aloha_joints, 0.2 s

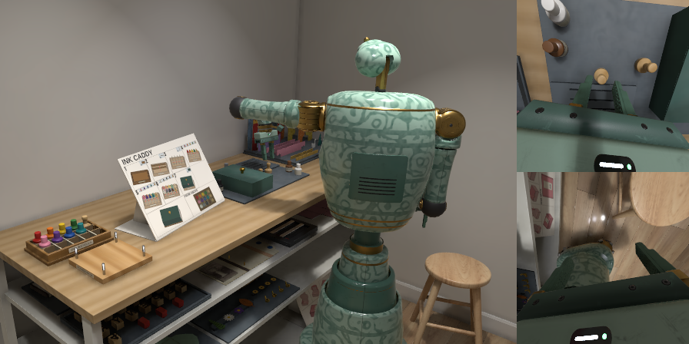R joints 1 -1 -4 101 38 -118 43, 351 -216 691, 0 0 -100, 0 -100 0, 110. L joints 97 72 -104 89 130 -96 95, 439 444 931, -12 -15 -98, -78 63 0, 36. Torso joints 335. Base. Camera -1643 164 1573, 93 15 -32, 16 -99 2
[1.690, 1.250, -1.818, 1.547, 2.269, -1.676, 1.659, 0.33, 0.024, -0.017, -0.067, 1.762, 0.666, -2.052, 0.753, 1.00, 0.335, 0.000, 0.000, 0.000]

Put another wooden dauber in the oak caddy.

[1.685, 1.249, -1.819, 1.549, 2.261, -1.668, 1.657, 0.33, 0.024, -0.017, -0.067, 1.761, 0.666, -2.052, 0.753, 1.00, 0.335, 0.000, 0.000, 0.000]
